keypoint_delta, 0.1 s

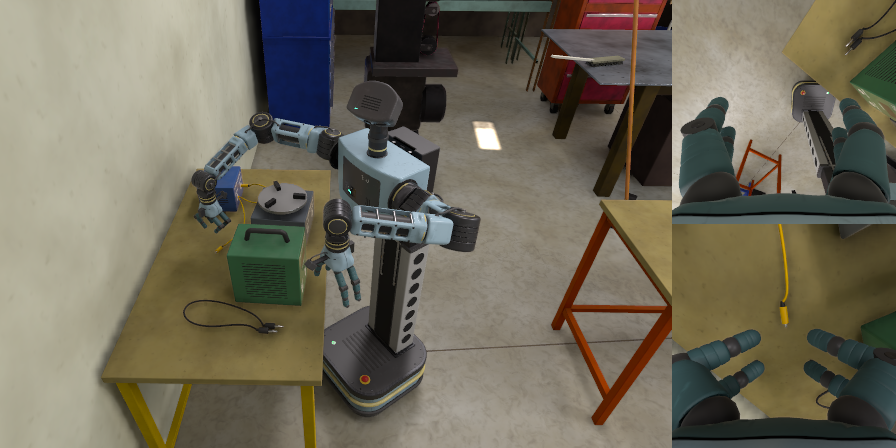R -464 1151 1393, 1 100 0, 86 -1 -51, 41, tips 19 -29 113, 19 29 113, -19 28 113, -19 -29 113. L 8 886 848, 0 100 0, -58 0 81, 112, tips 19 66 131, 19 -66 131, -19 -66 131, -19 66 131. Base. Camera 1268, 0 63 78, 100 -1 0

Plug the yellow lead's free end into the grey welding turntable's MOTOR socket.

R501512500500499494494500503t500500500i500500500m500501500r500500500 L500500501 B500500500
